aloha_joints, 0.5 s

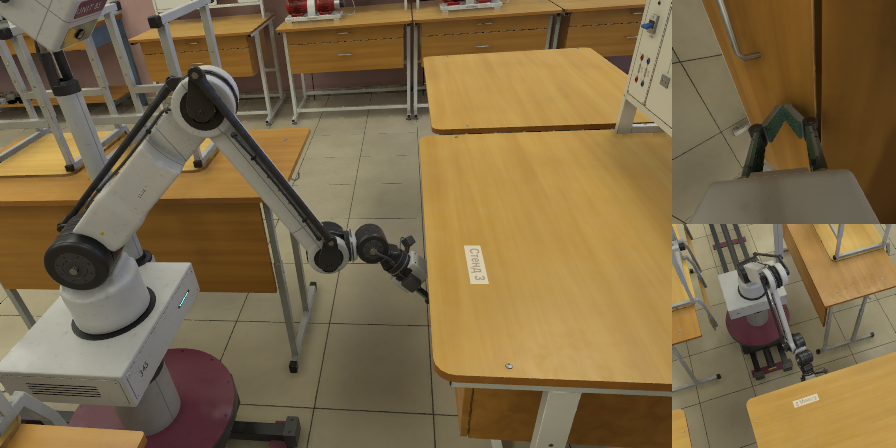R joints -11 48 152 -12 45 106, 823 123 590, 73 0 -69, 69 0 73, 0. Torso joints 55. Camera 725 -755 1389, -15 83 -54, 99 12 -9
[-0.198, 0.844, 2.661, -0.203, 0.780, 1.851, 0.00, 0.055]

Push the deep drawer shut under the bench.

[-0.220, 0.701, 2.691, -0.179, 0.890, 1.848, 0.32, 0.055]
